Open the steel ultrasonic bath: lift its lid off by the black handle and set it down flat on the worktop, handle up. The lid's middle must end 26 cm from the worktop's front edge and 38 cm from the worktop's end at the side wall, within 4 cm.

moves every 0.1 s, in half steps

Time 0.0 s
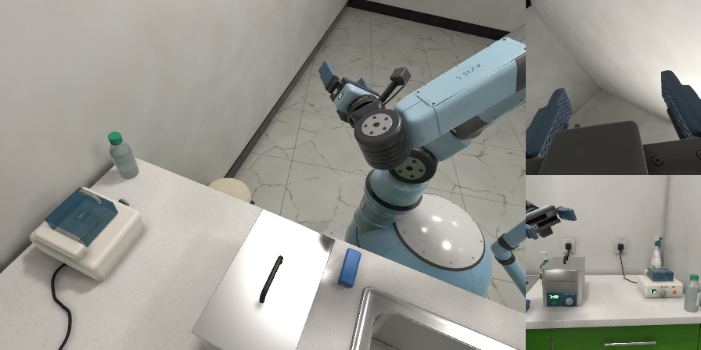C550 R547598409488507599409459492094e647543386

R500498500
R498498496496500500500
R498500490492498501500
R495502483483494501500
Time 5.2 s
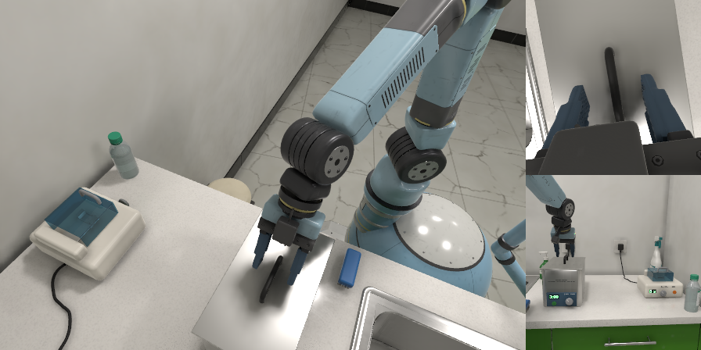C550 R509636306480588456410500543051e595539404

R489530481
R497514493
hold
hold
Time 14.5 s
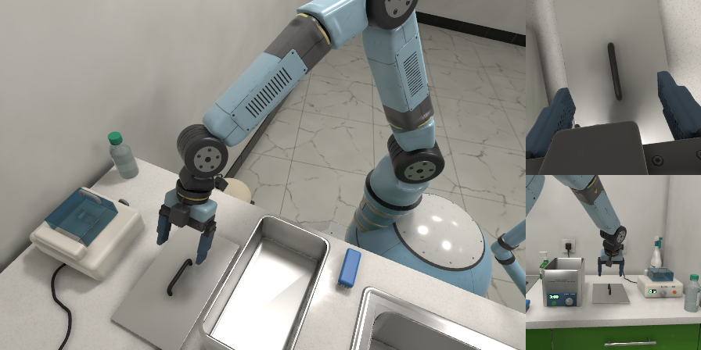C550 R462656328479587456410500543091e554555411

R507428510
R503448507
R502470504
R503486501
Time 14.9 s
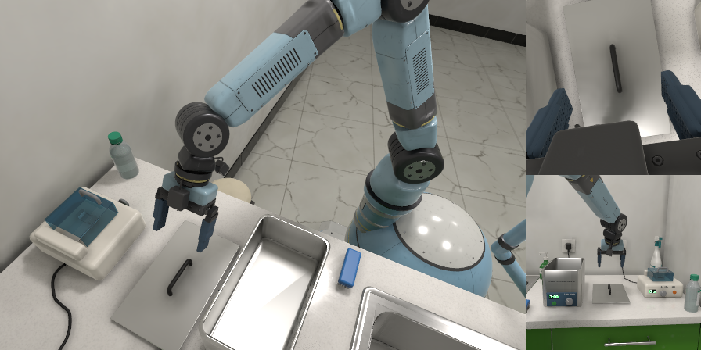C550 R463646329479587456410500543094e560552412

hold
hold
hold
hold
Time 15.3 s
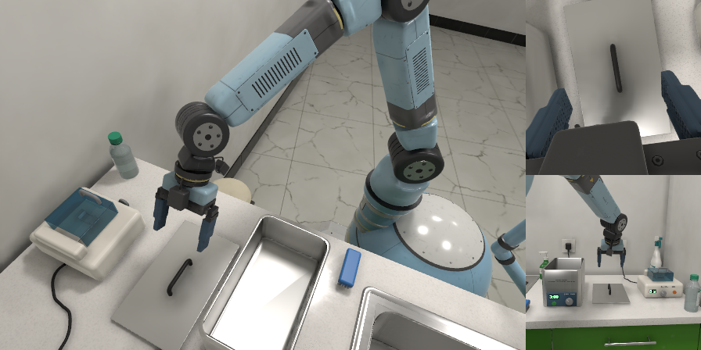C550 R463646329479587456410500543094e560552412

hold
hold
hold
hold
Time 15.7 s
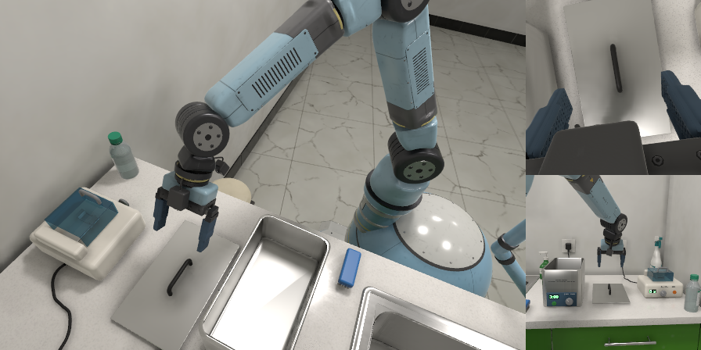C550 R463646329479587456410500543094e560552412

done
